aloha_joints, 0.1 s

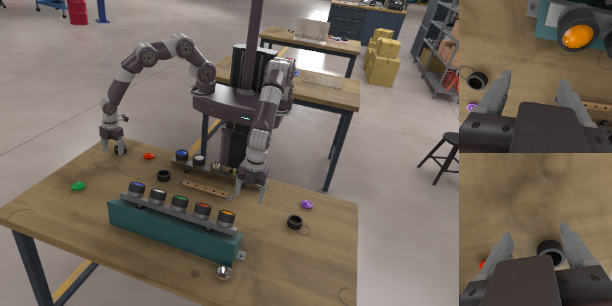R joints 42 43 46 60 0 31 -43, 382 -482 907, 1 0 -100, 0 -100 0, 74. L joints 4 47 20 62 0 50 -4, 565 226 1034, 1 0 -100, 0 -100 0, 74. Torso joints 836. Base. Camera 1444 392 1752, -82 -24 -53, -34 94 10
[0.076, 0.816, 0.353, 1.083, 0.004, 0.881, -0.077, 0.78, 0.736, 0.747, 0.808, 1.042, 0.008, 0.542, -0.747, 0.79, 0.836, 0.000, 0.000, 0.000]

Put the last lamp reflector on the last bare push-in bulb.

[0.075, 0.820, 0.351, 1.078, 0.004, 0.884, -0.077, 0.78, 0.734, 0.751, 0.806, 1.039, 0.006, 0.545, -0.743, 0.79, 0.836, 0.034, 0.000, 0.000]
